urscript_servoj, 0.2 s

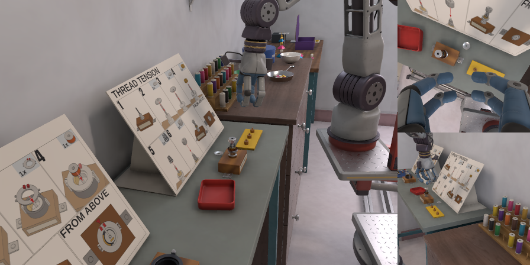R joints -32 3 114 1 55 111, 701 241 150, 13 9 -99, 18 -98 -7, 29, tips 18 -25 131, 18 21 131, -18 21 131, -18 -21 131. Torso joints 276. Base. Camera 729 1150 484, 12 -90 -41, -99 -10 -7
servoj([-0.5546, 0.0450, 1.9844, 0.0117, 0.9530, 1.9456])
rq_move(196)
set_thumb([0.018, -0.025, 0.131])
set_index([0.018, 0.021, 0.131])
set_middle([-0.018, 0.021, 0.131])
set_ring([-0.018, -0.021, 0.131])
set_torso([0.276])
set_base([0.000, 0.000, 0.0000])

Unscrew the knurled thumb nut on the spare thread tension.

servoj([-0.6150, 0.1869, 1.8483, 0.0076, 1.0294, 2.0089])
rq_move(209)
set_thumb([0.018, -0.021, 0.129])
set_index([0.018, 0.017, 0.129])
set_middle([-0.018, 0.017, 0.129])
set_ring([-0.018, -0.017, 0.129])
set_base([0.000, 0.000, 0.0004])
